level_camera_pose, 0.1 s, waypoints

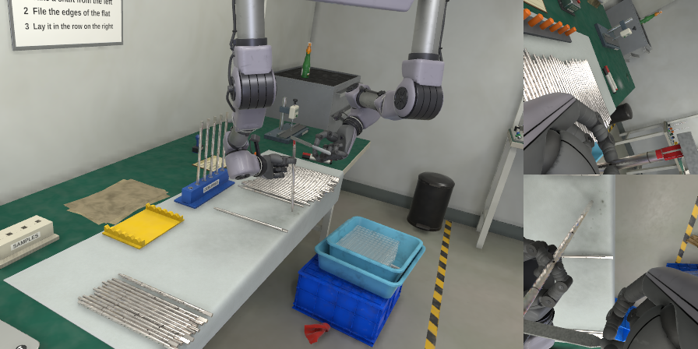R 200 392 1213, -86 -2 -51, 12 96 -24, 0, tips 14 34 109, 21 52 110, 5 45 62, -12 43 55, -28 40 51. L 163 463 1287, 98 -6 18, 14 -39 -91, 0, tips 16 -37 108, 21 -53 109, 5 -45 63, -12 -43 56, -28 -40 51. Base. Camera 646, 4 38 93, 99 -11 0
R550598553414498449512596476000t500500500i500500500m500500500r500500500l500500500 L541616572598494518514461409000t500500500i500500500m500500500r500500500l500500500 B500500500

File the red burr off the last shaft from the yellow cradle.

R543600561414493450508596472001t504516491i499485489r500500501l500500501 L541617571598494517514461409000t503485492i499515488r500501501l501501501
